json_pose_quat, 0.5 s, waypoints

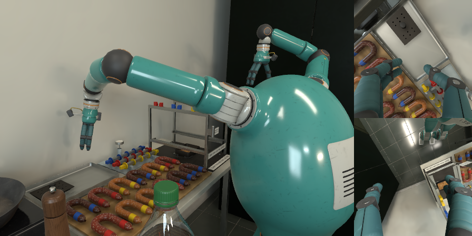R 330 -279 402, 0 0 -100, 0 100 0, 126, tips 0 -75 146, 12 74 147, -12 74 147. L 497 539 173, 5 17 -98, 95 -33 -1, 44, tips 0 31 145, 12 -30 146, -12 -31 147. Base. Camera -476 757 504, 81 -54 -23, -55 -83 1
{"right": {"position": [0.330, -0.279, 0.402], "rotation": [0.001, 0.001, 1.000, 0.001], "gripper": 0.126, "thumb": [0.000, -0.075, 0.146], "index": [0.012, 0.074, 0.147], "middle": [-0.012, 0.074, 0.147]}, "left": {"position": [0.497, 0.539, 0.173], "rotation": [0.055, -0.811, -0.578, -0.072], "gripper": 0.044, "thumb": [0.000, 0.031, 0.145], "index": [0.012, -0.030, 0.146], "middle": [-0.012, -0.031, 0.147]}, "base": [0.000, 0.000, 0.000]}

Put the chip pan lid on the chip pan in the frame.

{"right": {"position": [0.329, -0.279, 0.402]}, "left": {"position": [0.496, 0.670, 0.110], "rotation": [0.056, -0.817, -0.569, -0.073], "gripper": 0.045, "thumb": [0.000, 0.031, 0.146], "index": [0.012, -0.031, 0.147], "middle": [-0.012, -0.030, 0.147]}}
